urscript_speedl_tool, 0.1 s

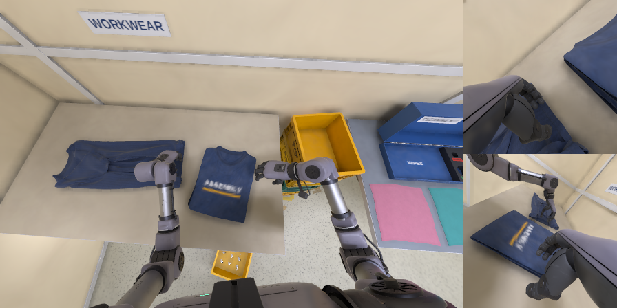R 153 668 138, -10 99 -6, -95 -7 30, 58, tips 14 10 124, 24 83 126, 5 83 125, -14 83 122, -36 83 110. L -278 758 237, -1 100 -6, -16 -6 -99, 42, tips 15 -18 124, 23 -75 125, 5 -76 125, -13 -76 122, -34 -76 110. Base. Camera 802, 0 93 36, 100 0 0

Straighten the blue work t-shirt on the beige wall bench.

speedl(in_tool([0.000, 0.000, 0.000, 0.00, 0.00, 0.00]), a=5) # right
rq_move(102) # right
set_thumb([0.000, 0.000, 0.000]) # right
set_index([0.000, 0.000, 0.000]) # right
set_middle([0.000, 0.000, 0.000]) # right
set_ring([0.000, 0.000, 0.000]) # right
set_little([0.000, 0.000, 0.000]) # right
speedl(in_tool([0.001, 0.000, -0.073, 0.15, 0.03, 0.00]), a=5) # left
rq_move(131) # left
set_thumb([0.000, 0.014, 0.000]) # left
set_index([0.001, -0.012, 0.000]) # left
set_middle([0.000, 0.000, 0.000]) # left
set_ring([-0.002, -0.016, 0.000]) # left
set_little([0.000, 0.000, 0.000]) # left
set_base([0.000, 0.000, 0.00])
